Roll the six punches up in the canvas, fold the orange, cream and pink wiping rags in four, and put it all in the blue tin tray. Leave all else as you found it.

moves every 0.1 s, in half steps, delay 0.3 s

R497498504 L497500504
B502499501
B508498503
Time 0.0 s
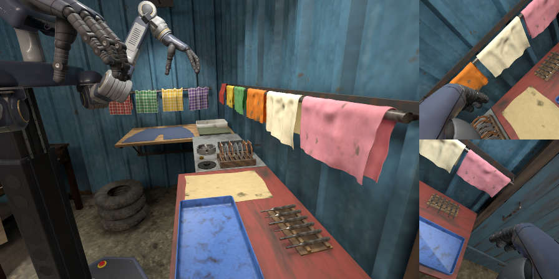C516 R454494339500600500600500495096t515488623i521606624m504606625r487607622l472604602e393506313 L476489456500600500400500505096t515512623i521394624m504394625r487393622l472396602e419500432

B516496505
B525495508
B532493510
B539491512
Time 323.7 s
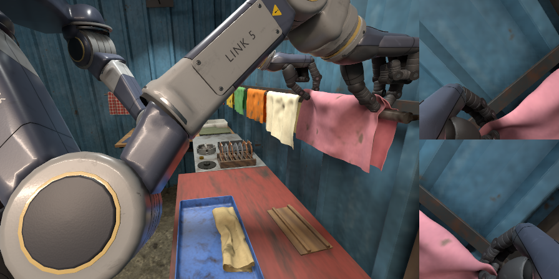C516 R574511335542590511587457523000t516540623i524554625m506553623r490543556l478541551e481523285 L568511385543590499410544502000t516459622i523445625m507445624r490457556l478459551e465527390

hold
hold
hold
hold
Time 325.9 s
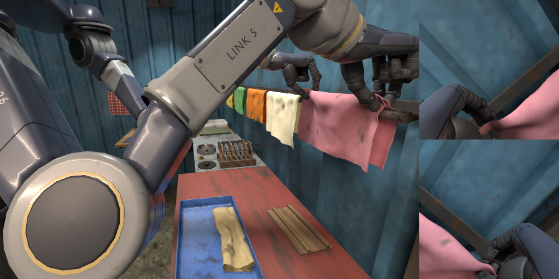C516 R574510335541591511587457523000t516539623i524554624m506552624r490543556l478541551e481523285 L568510385543590499410543502000t516459623i523445625m507445624r490457556l478459551e465527390

R494494501 L496494501
R494494501 L494494501
R494492501 L494492501
hold
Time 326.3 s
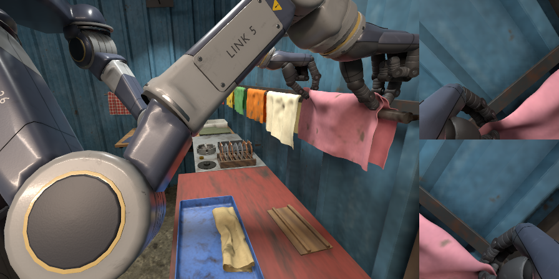C516 R573510335541591511587458523000t516539623i524554624m506552624r490543556l478541551e481523285 L568509384543590499410543502000t516459623i523445625m506446624r490457556l478459551e465527390

hold
hold
hold
hold
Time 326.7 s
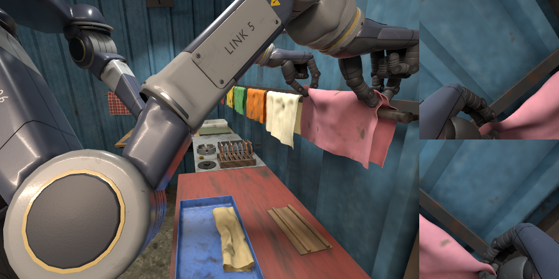C516 R573508335541590511587457523000t516539623i524554624m506552624r490543556l478541551e481523285 L567509384543590499410543502000t516459623i523445625m506446624r490457556l478459551e465527390

hold
hold
hold
R498494502t501511496i499495498m500495498 L496494501t501491496i499507498m500506497
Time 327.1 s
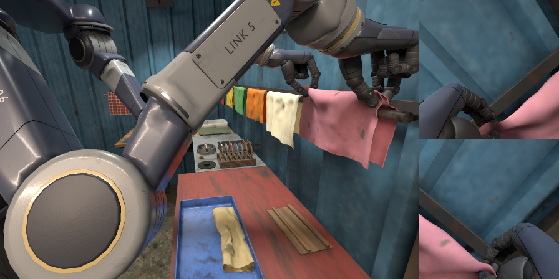C516 R573509335541591511587457523000t516539623i524554624m506552624r490543556l478541551e481523285 L567509384543590499410543502000t516459623i523445625m506446624r490457556l478459551e465527390

R496486501t501516494i498492497m499493497 L496486501t501486494i498509497m500508496
R494472501500500498500 L493474503500500498500t501485494
R492460500501500496500t501517494 L491462502501500496500i498509497m499508496e510484490
R490454500501500494500i498491497m500493497 L489452502499500494500
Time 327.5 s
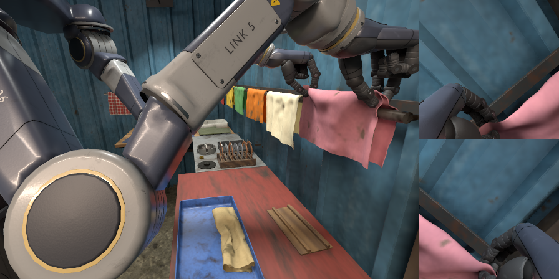C516 R573508335541591511587457523000t516539623i524554624m506552624r490543556l478541551e481522285 L567508384543591499410543502000t516459623i523445625m506446624r490457556l478459551e465526390

R487450502501500494500t502517493 L488448500499500494500t501484493
R487446502501500494500i498490496m500492496 L486446499499500494500i498510496m499509496
R488446500501500494500t501518493m500491496e516476491 L488446500499500494500
R486446499504500493500 L488446500499500494500
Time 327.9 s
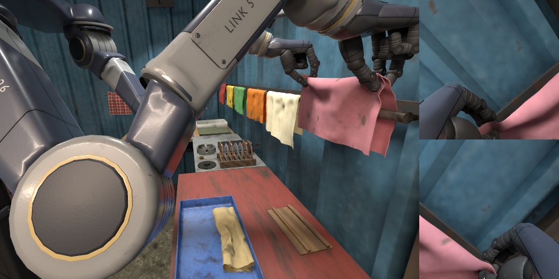C516 R572500335544589512586455523000t516540623i523554625m505552624r490543556l478541551e484519284 L566499384545589499411545502000t516459623i523446625m506447624r490457556l478459551e468523388

R486446499504500493500 L486448499501500494500
R485446501502500492500i498490496 L484448501502500492500
R480450500502500492500 L480450500500500492500
R466466497502500492500 L467466500500500492500
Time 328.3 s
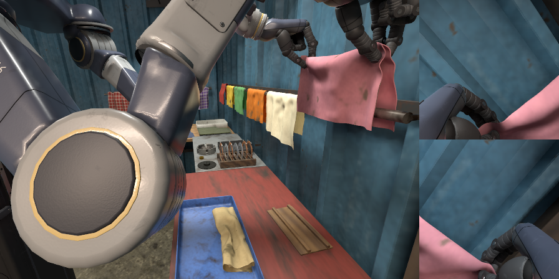C516 R570489334548587513584451522000t516540623i524553625m507551624r490543556l478541551e487515283 L564489384549587499413549502000t516459623i523447625m506447624r490457556l478459551e470520387

R456482495502500492500t501519492 L456482497500500492500
R448496496501500494500 L448498496499500494500
R446506495501500496500 L446506495499500496500
R452512496e478524487 L452512496
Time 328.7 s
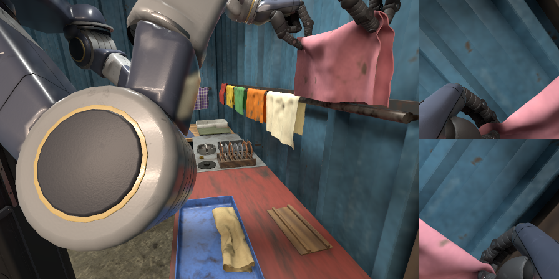C516 R565479334553583515581445522000t517540624i524553625m507552625r490543556l478541551e487513282 L559479383555584499416555502000t516459623i523447625m506447624r490457556l478459551e471518385

R460514498 L460514498
R472512498500500500500 L472510498500500500500
R484506501 L484508501
R491502502 L491504502
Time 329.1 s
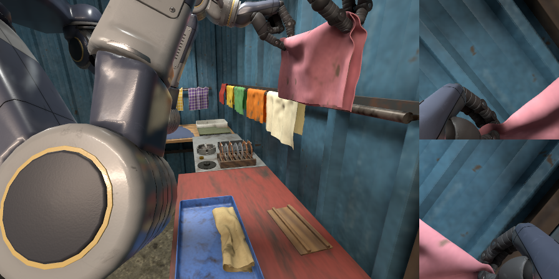C516 R554480332556582515579442521000t517540624i524553625m507552625r490543556l478541551e483519280 L548481382557582499418557501000t516459623i523447625m506447624r490457556l478459551e465524385

hold
hold
hold
hold
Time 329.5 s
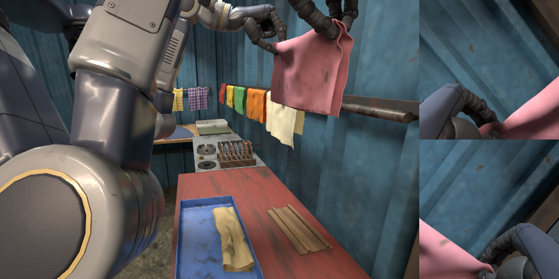C516 R551482332556582515579442521000t517540624i524553625m507552625r490543556l478541551e481520280 L545482382557582499418557502000t516459623i523447625m506447624r490457556l478459551e464526385

hold
hold
hold
hold
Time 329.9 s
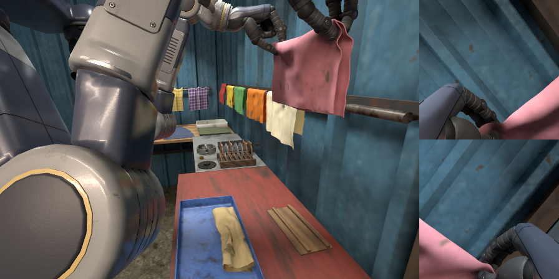C516 R551482332556582515579442521000t517540624i524553625m507552625r490543556l478541551e481520280 L545482382557582499418557502000t516459623i523447625m506447624r490457556l478459551e464525385

hold
hold
hold
hold
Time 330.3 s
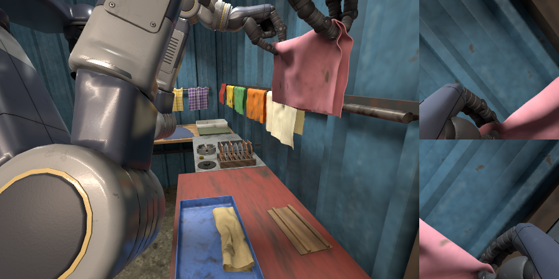C516 R551482332556582515579442521000t517540624i524553625m507552625r490543556l478541551e481520280 L545482382557582499418557502000t516459623i523447625m506447624r490457556l478459551e464525385

hold
hold
hold
B500504500
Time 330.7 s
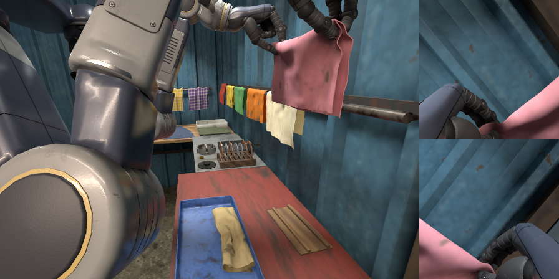C516 R551482332556582515579442521000t517540624i524553625m507552625r490543556l478541551e481520280 L545482382557582499418557502000t516459623i523447625m506447624r490457556l478459551e464525385

B500513500
B500526500
B500539500
B500550499
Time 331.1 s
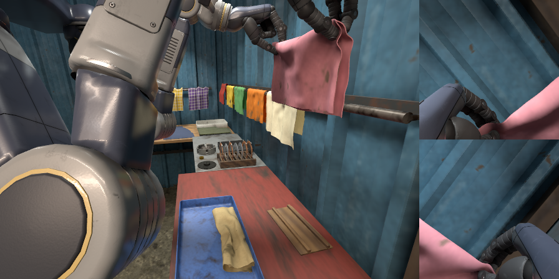C516 R551482332556582516579442521000t517540624i524553625m507552625r490543556l478541551e481520282 L545482382557582499418557502000t516459623i523447625m506447624r490457556l478459551e464525388

B500557499
B500560500
B500559500
L498498489 B500554499
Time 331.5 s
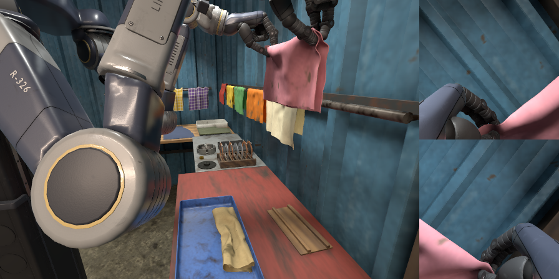C516 R549482348556582516579442521000t517540624i524553625m507552625r490543556l478541551e480520297 L544482397557582499418557502000t516459623i523447625m506447624r490457556l478459551e462526402

B500546499
B500536499
B500524500
B500511500
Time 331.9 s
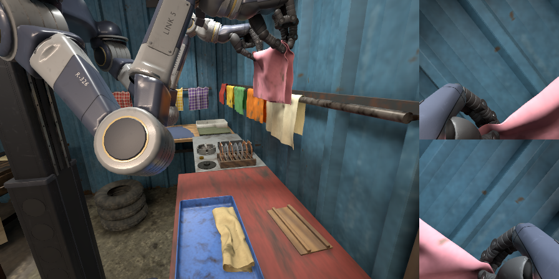C516 R546482375556582515579442521000t517540624i524553625m507552625r490543556l478541551e476520321 L540482424557582498418557502000t516459623i523447625m506447624r490457556l478459551e459525427

hold
hold
hold
hold
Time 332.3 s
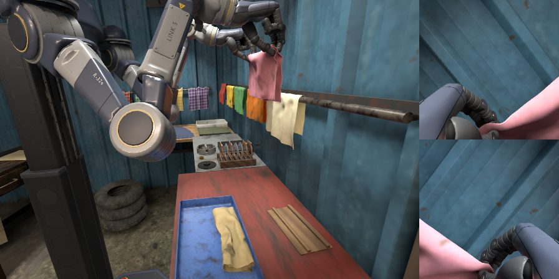C516 R545482386556582515579442521000t517540624i524553625m507552625r490543556l478541551e475520333 L539482436557582498418557502000t516459623i523447625m506447624r490457556l478459551e458525438

hold
hold
hold
hold
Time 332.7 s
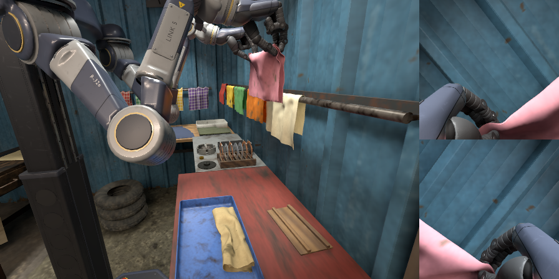C516 R545482383556582515579442521000t517540624i524553625m507552625r490543556l478541551e475520332 L539482433557582499418557502000t516459623i523447625m506447624r490457556l478459551e458525437

L497498495
hold
hold
hold
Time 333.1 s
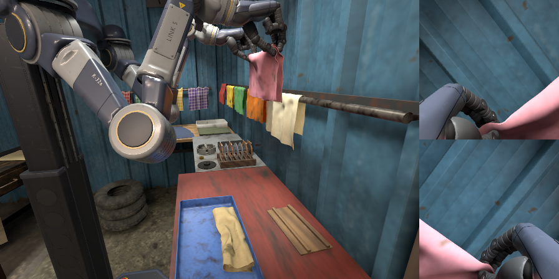C516 R545482385556582515579442521000t517540624i524553625m507552625r490543556l478541551e475520333 L539482434557582499418557502000t516459623i523447625m506447624r490457556l478459551e458525438

hold
hold
hold
R495506505 L495506505
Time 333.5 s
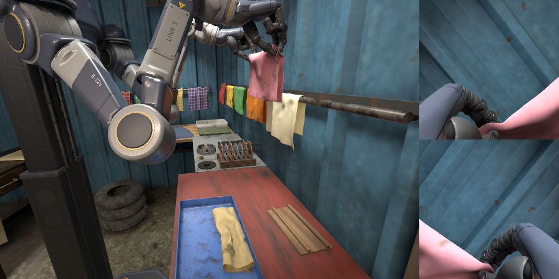C516 R545482384556582515579442521000t517540624i524553625m507552625r490543556l478541551e475520332 L539482434557582499418557502000t516459623i523447625m506447624r490457556l478459551e458525438

R494514511 L493514513
R491528523 L491528525
R489540534500500502500 L487542534500500502500
R485552542 L486554540
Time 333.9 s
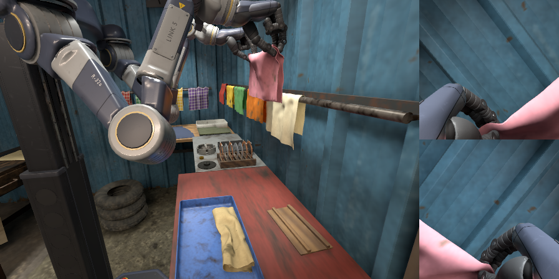C516 R545483384556582515579442521000t517540624i524553625m507552625r490543556l478541551e474520333 L539483434557582499418557502000t516459623i523447625m506447624r490457556l478459551e457526438

R485560546498500502500 L485560544500500502500
R485564546498500502500 L485564544
R487564544498500502500 L485564544500500502500
R487564542500500502500e468530518 L485564542499500504500
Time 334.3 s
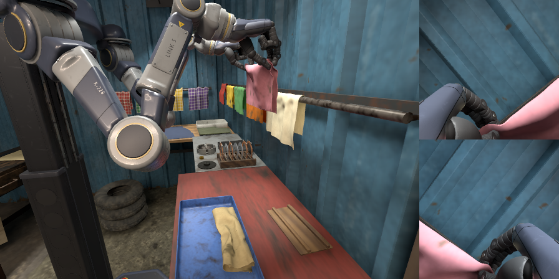C516 R543493392555582515580443521000t517540624i524553625m507552625r490543556l478541551e469529338 L537493441556583499417556502000t516459623i523447625m506447624r490457556l478459551e449535444

R487564542499500504500e468526516 L487564542
R490564541e465526520 L490566541502498502500
R489566543e463526519 L490566541
R489568543500500502500 L490568539500500502500
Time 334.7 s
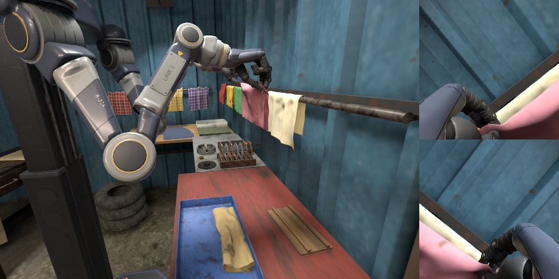C516 R541506400554583514580445522000t517540624i524553625m507552625r490543556l478541551e463534341 L534506450555584498416555502000t516459623i523447625m506447624r490457556l478459551e441541450

R490566539 L490568541
R492566539500498502500 L492568539500500502500
R494568540 L494566540
R494568538 L494566538500500502500
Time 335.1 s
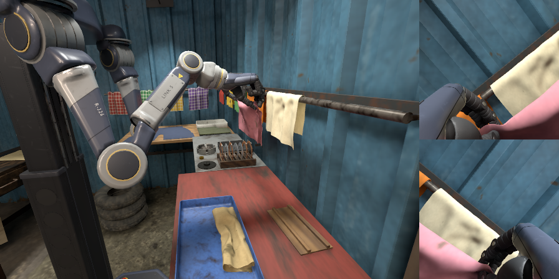C516 R539521410552584513582446522000t517540624i524553625m507552625r490543556l478541551e455540346 L533521458554584499416554501000t516459623i523447625m506447624r490457556l478459551e429546456

R494566538500500502500 L494568538
R494566538 L494568538
R496568538 L494568538502500502500
R497568536500500502500 L494568538
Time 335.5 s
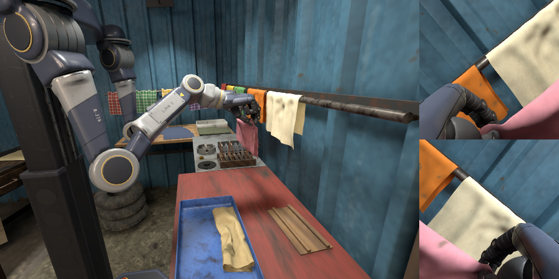C516 R538536418551585514582447523000t517540624i524553625m507552625r490543556l478541551e448544350 L532536467552585498415552501000t516459623i523447625m506447624r490457556l478459551e419548460

R497568534e504498509 L497568536
R497568534e509498508 L497570534
R496568532500500500500 L498568532500500502500
R496570530 L496570530
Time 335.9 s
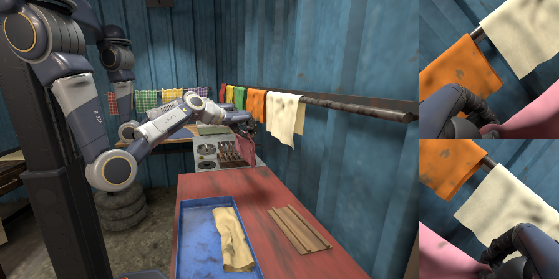C516 R537551427549586513583449523000t517540624i524553625m507552625r490543556l478541551e446545353 L531551476551586499414551502000t516459623i524447625m506447624r490457556l478459551e412549462

R495572524500500502500 L495572524
R491574513 L490574510
R484574501 L484574501
R471570494 L473570494
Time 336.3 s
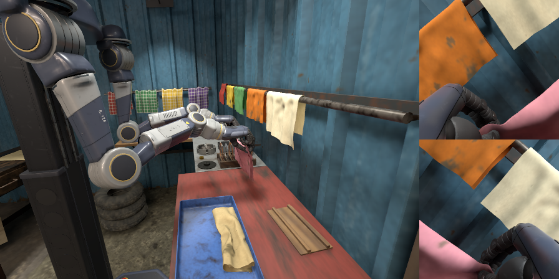C516 R537567434549586513583449523000t517540624i524553625m507552625r490543556l478541551e447545355 L531567483550586499414550501000t516459623i524447625m506447624r490457556l478459551e410549462

R456562493 L458562494
R445552491 L445552491
R437544489 L435544491
R432540492 L431540490
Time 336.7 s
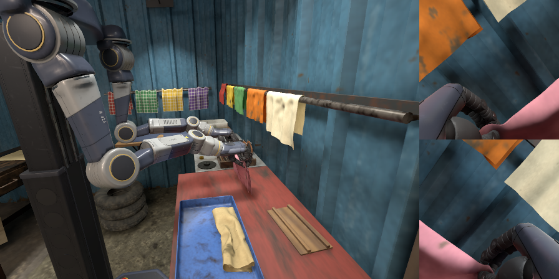C516 R532585435548587512584450523000t517540624i524553625m507552625r490543556l478541551e441547356 L526585484550587499414550501000t516459623i524447625m506447624r490457556l478459551e404549463

R432540492 L433538490
R433540490 L433540490e446484516
R433542490 L433542490
R433542490 L432540492
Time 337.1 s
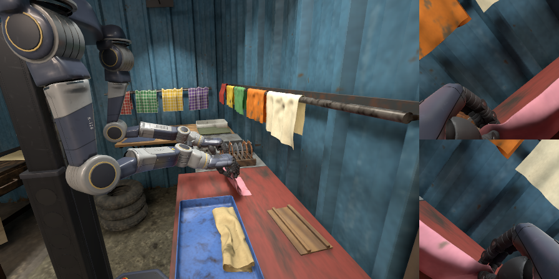C516 R519595434548587513584450523000t517540624i524553625m507552625r490543556l478541551e428549356 L512595482550586499414550501000t516459623i524447625m506447624r490457556l478459551e391546465

R433540488 L435538491
R439534490 L439534490
R447530491e458494506 L447528491
R462520494 L463520492
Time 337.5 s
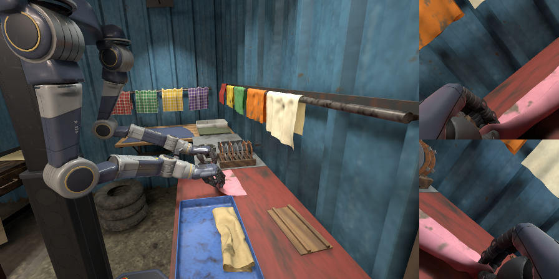C516 R506603432548587512584450523000t517540624i524553625m507551625r490543556l478541551e418549356 L499603481550587499413550501000t516459623i524447625m506447624r490457556l478459551e383544465

R476512497 L478512496
L490506498
hold
hold
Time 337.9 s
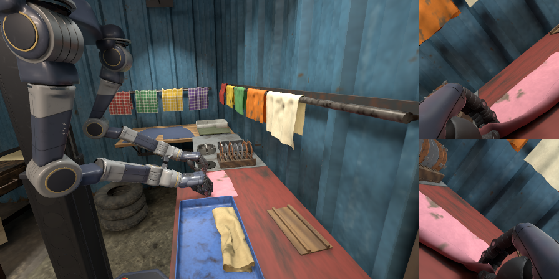C516 R495610430548587513584450522000t517540624i524553625m507551625r490543556l478541551e408547357 L488609479550586499414550501000t516459623i524447625m506447624r490457556l478459551e378541459

hold
hold
hold
R499500496 L501500496
R499500494
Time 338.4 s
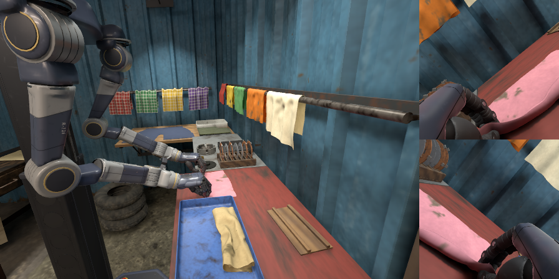C516 R493610430548587512584450523000t517540624i524553625m507551625r490543556l478541551e408547357 L487610479550586499414550501000t516459623i524447625m506447624r490457556l478459551e377541459

hold
L498498498
hold
hold
hold
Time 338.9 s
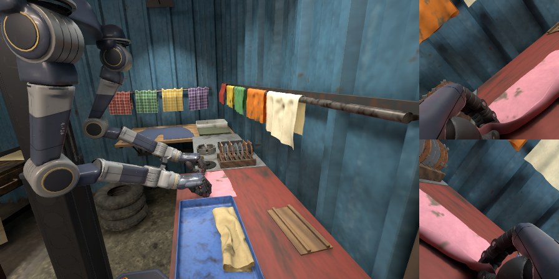C516 R493610430548587513584450523000t517540624i524553625m507551625r490543556l478541551e407547357 L487610479550586499414550501000t516459623i524447625m506447624r490457556l478459551e378541458

Ri497490496
Rt500516494i497492497m499493496r500500501l500500501 Lt501486495i498508497m500507497r500501501l500500501
Rt499507498i499498499m499499499r501497503l500500503 Lt500495499i499502499m500501499r500501502l500501503
Rt499498500i500503500m499505500r500498505l501498507 Lt499503501i500497500m501497500r500503506l501502507
Rt498496501i500505500m499506501r500498508l501499504 Lt499505501i500496500m500495500r500502506l501501505
Rt498495501m500506501 Lt499506501i500497500m501496501l500501503
Rr500500504l500500502 L498498500t499505501i500497500m500496501l500500502
R496498499t500495500i500504500m500504500r500500502 L496498499t500505500i500496500m500496500r500500502
R495496497t500497500i500501500m500501500 L494498499t500503500i500498500m500498500r500500502
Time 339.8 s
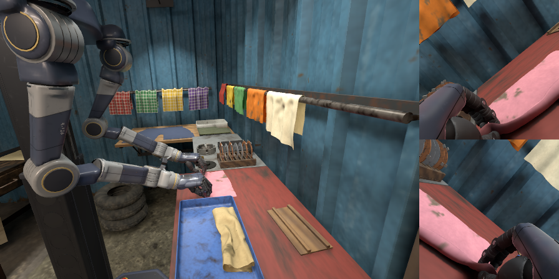C516 R494610430548587512584450523002t516539624i524555625m506555625r490540561l478540557e407547357 L487610479550586499414550501002t515461624i523444625m506444624r490460561l479460556e377541458

R493496496t500492500i500506500m500505500 L492496498t500508500i500494500m500495500r500500502l500500501
R493496496t500497500i500502500m500501500l501499501 L492496500t500506501i500498500m500498500r500500502
R488494498t500492500i500507500m500507500 L488494500t500509500i500493500m500493500
R482492496t500497500i500502500m500502500 L482492498t500506500i500498500m500498500l501500501
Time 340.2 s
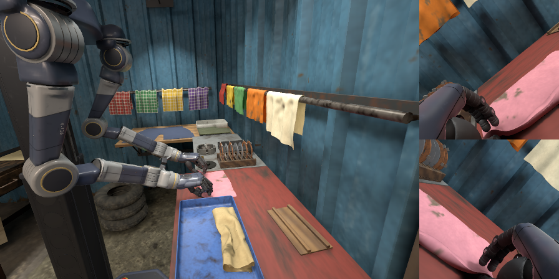C516 R493610429548587512584450523012t515533624i524560625m506560625r490540566l478540558e406547357 L487610479550586499414550501012t515466624i523440625m506439625r490460564l478461558e377541458

R473490492t500492500i500508500m500508500 L474490499t500511500i500492500m500492500
R465486491t500499500i500501500m500501500 L465486499t500502500i500497500m500498500
R473478492500498500500t500493500i500508500m500508500 L469480502t500505500i500493500m500493500e470482506
R488474500497494504500t500499500i500501500m500502500 L482474507500504500500t501500500i500497500m500497500e474486519
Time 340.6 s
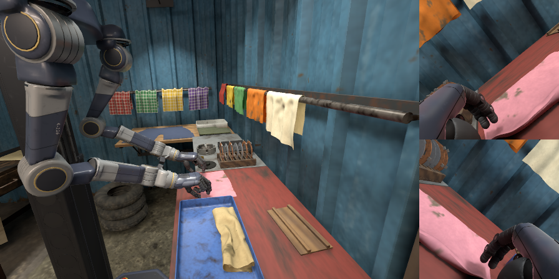C516 R490609429548587512584450523023t515527624i524565625m506565625r490540566l479539559e401546357 L484609479550587499413550502026t515475624i523434625m506434625r490460566l479461559e373539457

R505472505496488509500t500493500i500508500m500508500 L494474511500508502500t500503500i500495500m500495500
R514470511493480513500t500499500i500502500m500502500 L499474516500510502500t500501500i500499500m500499500
R518470512493478513500t500493500i500507500m500507500e487494524 L501474516502512502500t500503500i500497500m500497500
R518472512494480511500m500504500 L501476515502512502500
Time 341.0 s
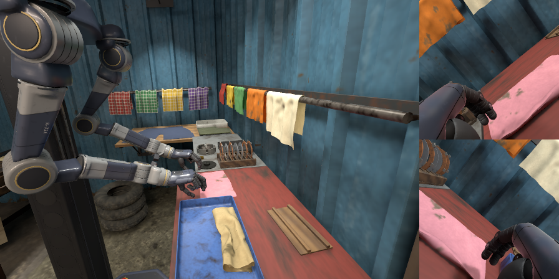C516 R485605428547587513584451525034t515522624i524571625m506571626r490540566l479539559e395544357 L478605479550586498414550503036t515479624i523428625m506428625r490460566l479461560e369536459

R516474509494480511500t501497500i500503500m500503500 L499478514500512502500i500497500m500497500
R518476512494476511500t501497500i500503500m500503500 L499478514500512502500
R517476518493474513500t500497500i500503500m500503500 L499476514502512502500t500501500
R516478520493474515500 L501476516502514502500e498494538
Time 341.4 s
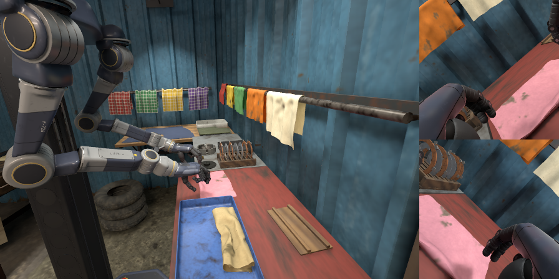C516 R489599431536592515583461539045t514517624i524577625m506577626r490540566l479539559e393543360 L478599483548587494413548510041t515482624i524425625m506425625r490460566l479461560e367535467

R516480520493472515500t500497500i500503500m500502500 L501476516500514502500t500501500e500494539
R516484520494472511500 L499478516500514502500
R514488519494472509500t500498500m500502500 L499476516502514502500
R513494519492472509500 L501476515502514502500
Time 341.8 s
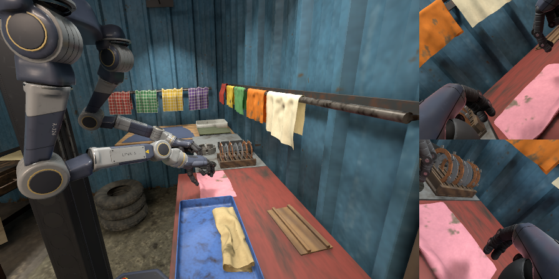C516 R492594434525596516578471556052t515514624i524580625m506581626r490540566l479539559e406547355 L478594486546588490414547519044t515483624i524423625m506423625r490460566l479461560e366534475

R513496519492472509500t500498500i500501500 L503478515502512502500
R513500519494472507500t500499500 L503480515500512502500
R513502519495470505500t500499500i500501500m500501500 L505482513502512502500
R511502518493470503500 L505484513502512502500
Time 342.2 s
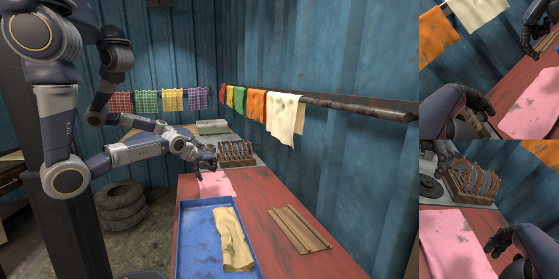C516 R495591439514598514566480572056t515511624i524582625m506582626r490540566l479539559e417549356 L479590490543589485415545528045t515483624i524423625m506423625r490460566l479461560e367533482

R511502518493472503500t500499500i500501500m500501500 L508482512502512502500
R511504518493472505500 L508482512502512502500
R508506520493470503500i500501500m500501500 L510484512502512502500
R508506520495470503500 L510486512502512500500
